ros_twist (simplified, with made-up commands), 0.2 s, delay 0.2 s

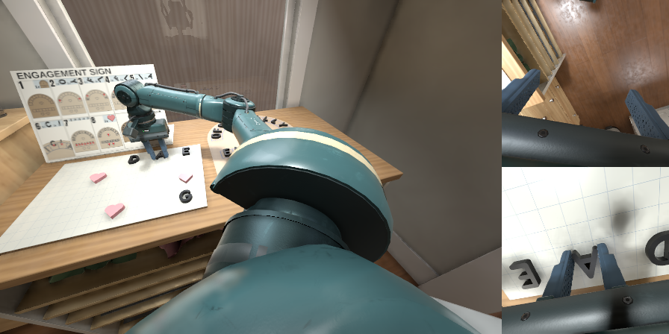R 515 -439 845, -2 0 -100, 82 57 -1, 31. L 378 175 1136, 0 0 -100, 0 100 0, 110. Base. Head -72 40. Camera 56 -81 1195, 24 -73 -64, -95 -31 0

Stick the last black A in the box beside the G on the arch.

right_twist: {linear: {x: -0.151, y: -0.080, z: 0.097}, angular: {x: 0.00, y: 0.00, z: 0.00}}
right_gripper: {position: 0.000}
left_twist: {linear: {x: 0.000, y: 0.000, z: 0.000}, angular: {x: 0.00, y: 0.00, z: 0.00}}
left_gripper: {position: 0.110}
cmd_vel: {linear: {x: 0.000, y: 0.000}, angular: {z: 0.00}}
head: {pan: 0.00, tilt: 0.00}
